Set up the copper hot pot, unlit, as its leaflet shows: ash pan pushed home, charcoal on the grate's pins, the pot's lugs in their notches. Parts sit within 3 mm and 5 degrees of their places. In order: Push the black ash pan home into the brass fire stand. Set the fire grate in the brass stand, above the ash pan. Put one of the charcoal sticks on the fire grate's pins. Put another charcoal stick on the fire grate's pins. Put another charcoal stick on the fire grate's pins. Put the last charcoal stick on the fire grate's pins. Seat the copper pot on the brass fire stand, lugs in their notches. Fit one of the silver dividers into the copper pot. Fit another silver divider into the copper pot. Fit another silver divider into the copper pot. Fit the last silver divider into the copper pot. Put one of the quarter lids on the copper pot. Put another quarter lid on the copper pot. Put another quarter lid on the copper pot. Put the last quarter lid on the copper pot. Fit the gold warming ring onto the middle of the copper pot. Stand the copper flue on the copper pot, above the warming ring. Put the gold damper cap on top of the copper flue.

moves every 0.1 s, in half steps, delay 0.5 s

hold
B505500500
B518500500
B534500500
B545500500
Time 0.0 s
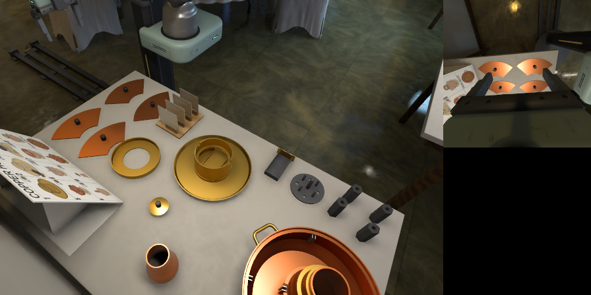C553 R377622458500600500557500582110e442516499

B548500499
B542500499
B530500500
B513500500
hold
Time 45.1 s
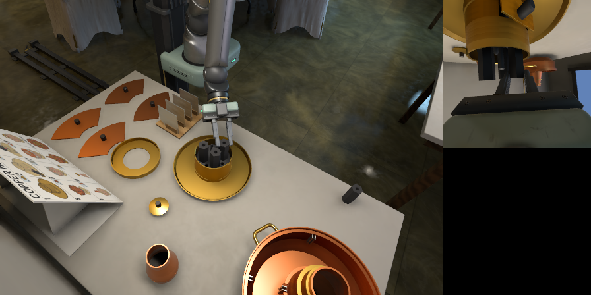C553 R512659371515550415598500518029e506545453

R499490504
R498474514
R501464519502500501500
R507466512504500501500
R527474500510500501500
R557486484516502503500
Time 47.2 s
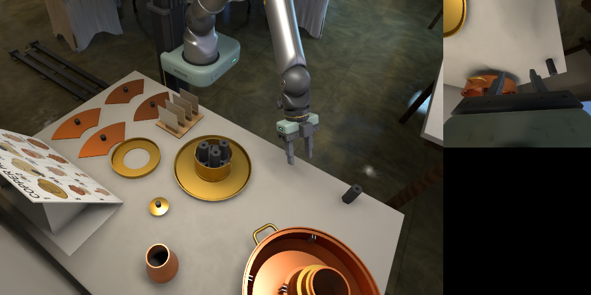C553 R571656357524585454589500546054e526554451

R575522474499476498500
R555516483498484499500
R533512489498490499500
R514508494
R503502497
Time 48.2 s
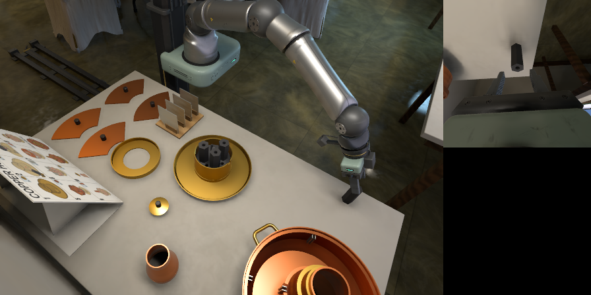C553 R613666344542587473554500584054e537587429

R509538497
R507532496500500500490
R505518497
R502508499500500500460
R500502500501500498460
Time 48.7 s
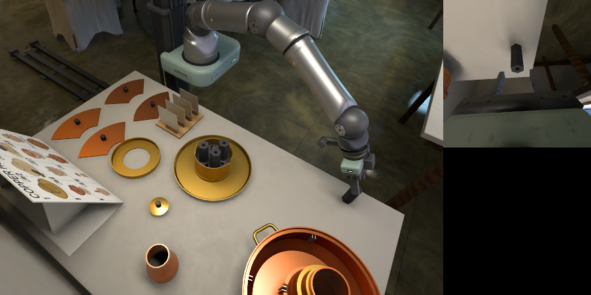C553 R614668344542587473554500584054e537588429

R500502500500500500490
R500502500500500500490
R500498500500500500490
R496484501500498500500
R489464503500496500500
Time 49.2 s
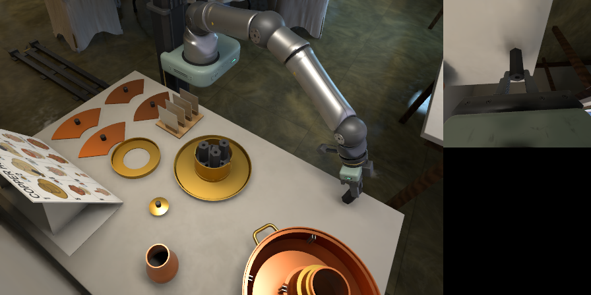C553 R615674343542587473554500584029e539594427

R463448512500492500500
R437442521500486500500
R413440526500482500500
R401448531500482500500
R395452535502480501500
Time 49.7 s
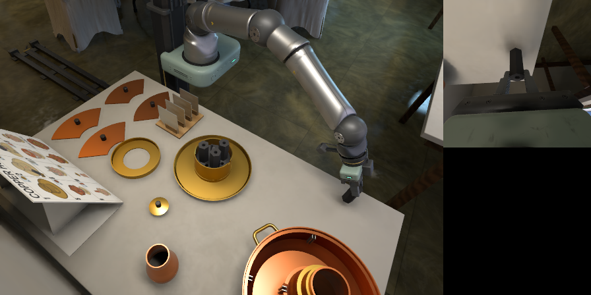C553 R615671343542587474553500585029e538593427

R393456537502478501500
R392460534502478501500
R390462534502478501500
R389466536502478501500
R389468538502478499500
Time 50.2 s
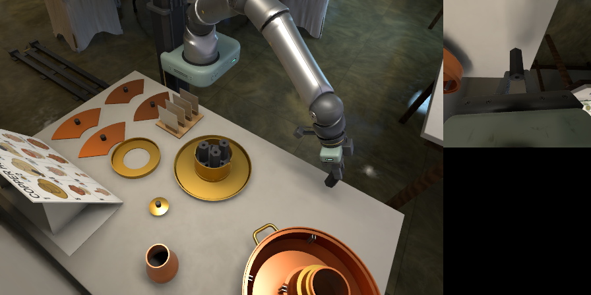C553 R593656350546586479540501591029e521572430

R389470536501478498500
R387472535500478500500
R387474535502478501500
R387476535502478501500
R387480535500478500500
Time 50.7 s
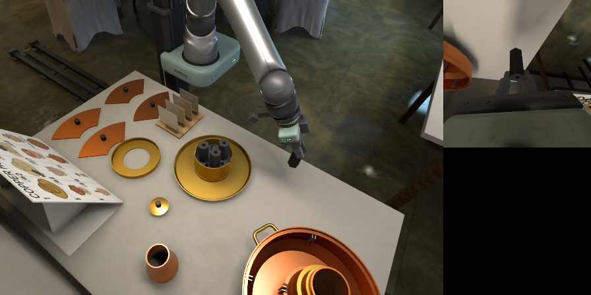C553 R563646360549587490521500598029e497556436

R385484536500478500500
R385492535502480501500
R394500533502482501500
R419514526502484499500
R449530516500488500500
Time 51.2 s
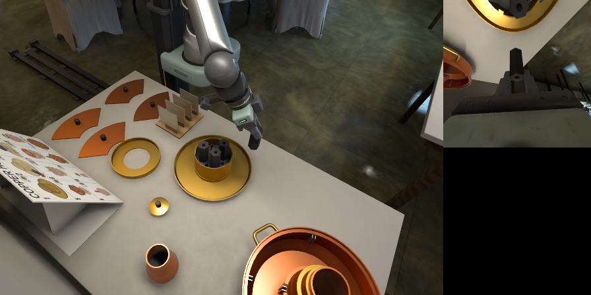C553 R532639370550587500500500600029e479548447

R475546505500494500500
R493550502
R498542499
R500526500
hold
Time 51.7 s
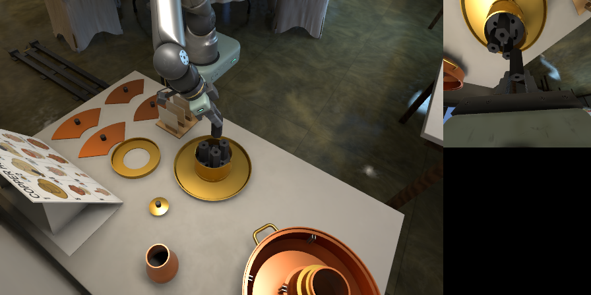C553 R505639379549587509483500599029e468545453

R500502500
R500500500
hold
hold
R502506501499500502500
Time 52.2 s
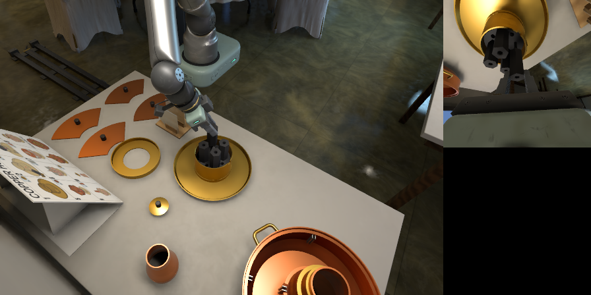C553 R503650380549587509482500598029e465549449

R502514501499500504500
R500520500
R498526499
R500528500
R500528500
R500526500
R500520500
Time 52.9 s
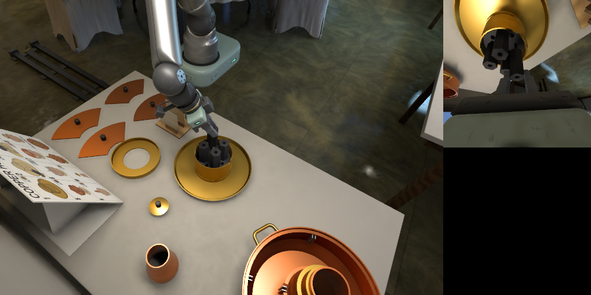C553 R504651380548587509481500598029e465549448

R500510500
hold
hold
R500502500500502500510
hold
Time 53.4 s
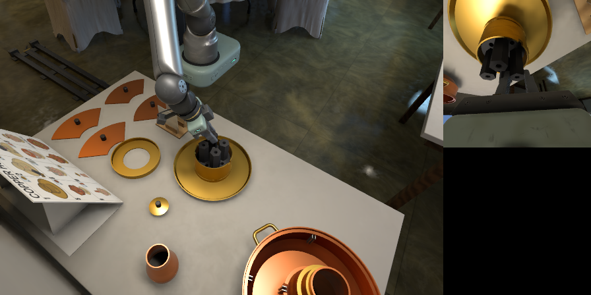C553 R504659380548587509481500598029e464552445

hold
hold
R498490501
R492470500
R493460496501506502500
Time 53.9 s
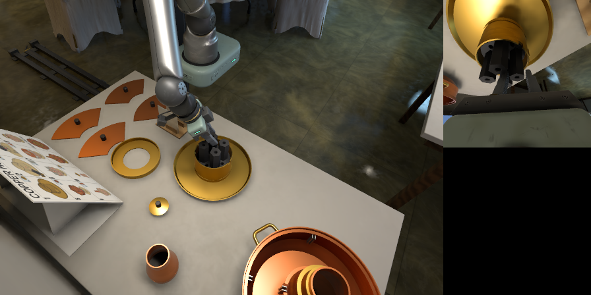C553 R504660380548587508482500598039e464552445

R501466490505518504500
R515476479509534505500
R528482462512552508500
R541488454514564508500
R545492449514568508500
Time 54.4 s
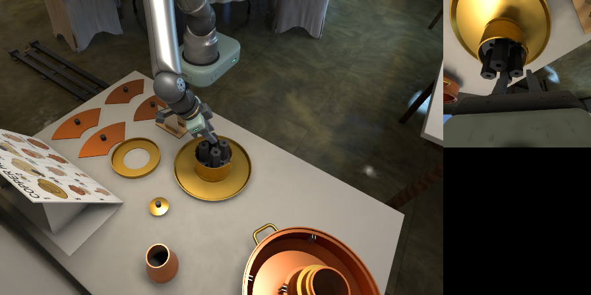C553 R503656380548587508483500599039e464551446

R545496449515570507489
R545498449515570505500
R543500448513570504500
R543500448514572502500
R544502451515572500500
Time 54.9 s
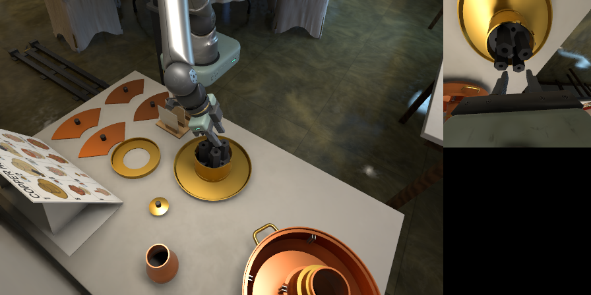C553 R509651371543590497528490595039e472548448

R543504452513572498500
R543504452512570495500
R542504452512570493500
R542504452511570491500
R544504451509570490500
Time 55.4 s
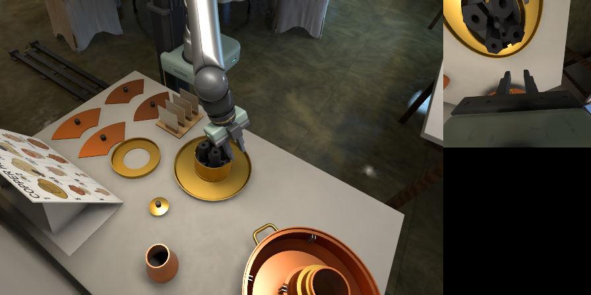C553 R522650356534593484582480554028e487550443

R544506451507570490500
R544506451506570487500
R544506451504570487500
R545508449502568486500
R547510449498566487500
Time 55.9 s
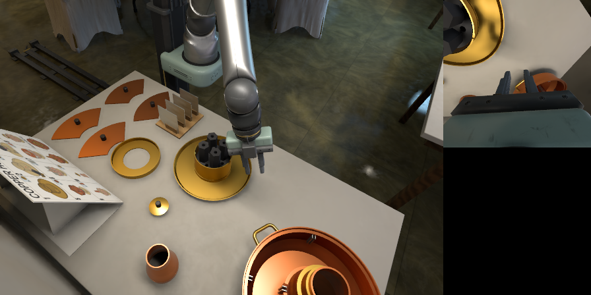C553 R534651342525594475595471488028e503556438

R545510447496566486500
R548512445494566486500
R546514443491564487500
R545514449491554489500
R536514457490544491500
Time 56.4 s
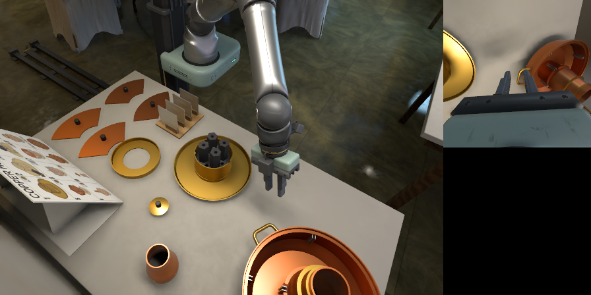C553 R546653328517592466563463432028e520567433

R524512468491532495500
R516510480492518498500
R509506492496508499500
hold
R501500498
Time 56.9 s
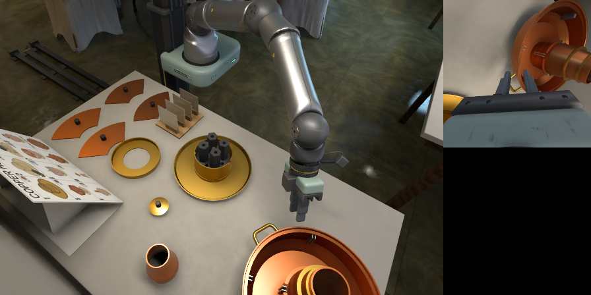C553 R559657314504589454511454412028e535587428

hold
hold
R497518497
R497534495
R498540493
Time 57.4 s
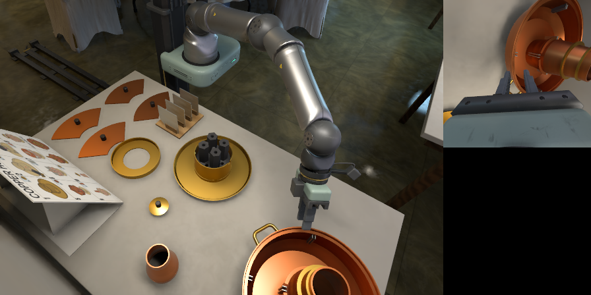C553 R562658310500587450499450413028e538596426

R500532492500500500494
R500520494
R499508498
hold
hold
